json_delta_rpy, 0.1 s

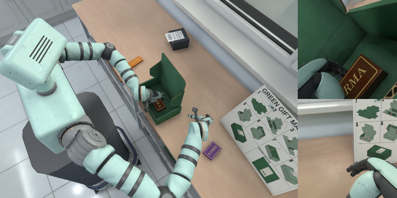R 548 -303 133, 12 68 -72, 84 -46 -29, 81, tips 12 -9 104, 18 86 105, 3 86 105. L 456 -67 16, 1 11 -99, -99 10 0, 61, tips 13 -2 105, 18 -75 106, 3 -75 106. Base. Camera 165 -501 1021, 23 41 -88, 84 -54 -4

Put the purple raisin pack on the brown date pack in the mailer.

{"right": {"position": {"x": 1.6, "y": -9.9, "z": -2.8}, "rotation": {"roll": -2.8, "pitch": 1.5, "yaw": -2.7}}, "left": {"position": {"x": 0.1, "y": -0.1, "z": 8.8}, "grip": 0.91}}
